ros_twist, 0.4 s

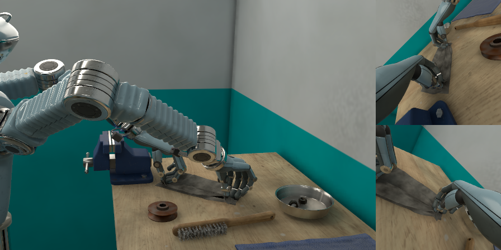R 441 -590 24, 0 1 -100, 100 -10 0, 0, tips 16 83 125, 24 91 128, 7 92 128, -11 91 122, -28 94 107. L 421 -395 23, -5 6 -100, -56 82 8, 0, tips 15 -80 125, 24 -93 127, 6 -93 127, -11 -91 123, -28 -94 107. Camera -475 -1027 500, 81 51 -27, 54 -84 3

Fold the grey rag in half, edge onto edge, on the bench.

right_twist: {linear: {x: 0.000, y: 0.000, z: 0.000}, angular: {x: 0.00, y: 0.00, z: 0.00}}
right_gripper: {position: 0.021}
right_thumb: {thumb_x: -0.002, thumb_y: -0.049, thumb_z: 0.011}
right_index: {index_x: 0.004, index_y: 0.052, index_z: 0.003}
right_middle: {middle_x: 0.001, middle_y: 0.045, middle_z: 0.002}
right_ring: {ring_x: 0.000, ring_y: 0.036, ring_z: -0.002}
right_little: {little_x: 0.000, little_y: 0.033, little_z: 0.000}
left_twist: {linear: {x: 0.000, y: -0.001, z: 0.000}, angular: {x: 0.00, y: 0.00, z: 0.00}}
left_gripper: {position: 0.026}
left_thumb: {thumb_x: 0.000, thumb_y: 0.040, thumb_z: 0.008}
left_index: {index_x: 0.002, index_y: -0.051, index_z: 0.004}
left_middle: {middle_x: 0.000, middle_y: -0.042, middle_z: 0.003}
left_ring: {ring_x: 0.000, ring_y: -0.038, ring_z: -0.001}
left_little: {little_x: 0.000, little_y: -0.038, little_z: -0.001}
